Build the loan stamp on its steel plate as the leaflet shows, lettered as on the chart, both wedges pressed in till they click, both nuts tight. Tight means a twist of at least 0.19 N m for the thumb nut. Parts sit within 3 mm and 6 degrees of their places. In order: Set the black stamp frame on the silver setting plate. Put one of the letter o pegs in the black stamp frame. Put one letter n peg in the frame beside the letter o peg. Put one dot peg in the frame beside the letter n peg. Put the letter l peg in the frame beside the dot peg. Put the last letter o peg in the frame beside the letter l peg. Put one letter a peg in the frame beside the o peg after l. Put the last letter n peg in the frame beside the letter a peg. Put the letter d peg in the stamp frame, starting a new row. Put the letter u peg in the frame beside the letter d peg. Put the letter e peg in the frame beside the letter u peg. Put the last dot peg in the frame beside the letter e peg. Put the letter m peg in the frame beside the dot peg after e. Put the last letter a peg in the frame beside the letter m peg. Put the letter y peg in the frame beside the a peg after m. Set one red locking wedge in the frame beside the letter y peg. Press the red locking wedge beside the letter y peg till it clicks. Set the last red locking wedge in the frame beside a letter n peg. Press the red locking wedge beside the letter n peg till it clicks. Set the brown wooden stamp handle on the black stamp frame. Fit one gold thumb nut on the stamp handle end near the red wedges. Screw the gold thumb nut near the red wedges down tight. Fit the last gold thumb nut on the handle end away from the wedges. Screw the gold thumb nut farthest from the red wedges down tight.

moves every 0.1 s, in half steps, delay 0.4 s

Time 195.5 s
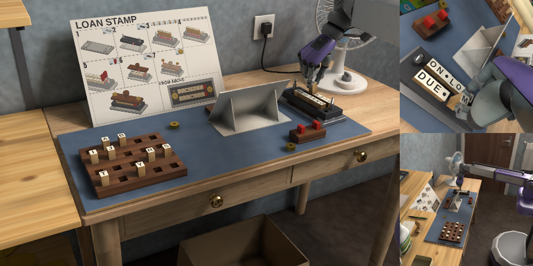C530 R584619530508598520414517452000t515536622i516564622m507532571r492529564l483531556e605562512

R499498497
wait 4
R503502497
R503508497499500502500
R503510497
R502508496
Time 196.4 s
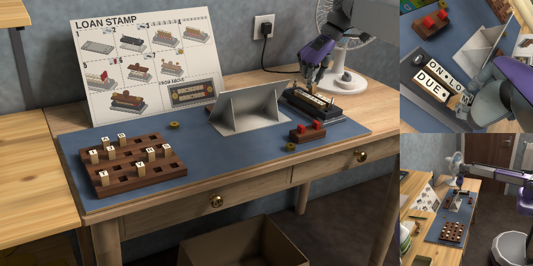C530 R584619530508598520414517452000t515536622i516564622m507532571r492529564l483531556e604562512

R498504495
R495502496
R493500495497502501500
R501502498491502505500
R506504500487500512500
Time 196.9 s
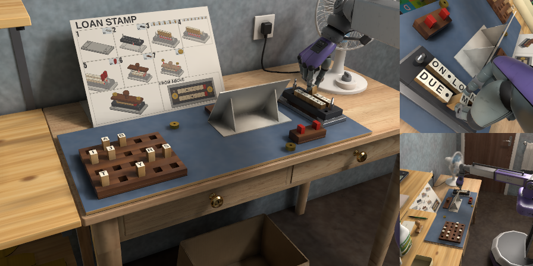C530 R584621530507598519414516452000t515536622i516564622m507532571r492529564l483531556e605564512

R511506505485500516500
R512506503487500516500
R512508503490500515500
R511508500490500513500
R507508499494500510500
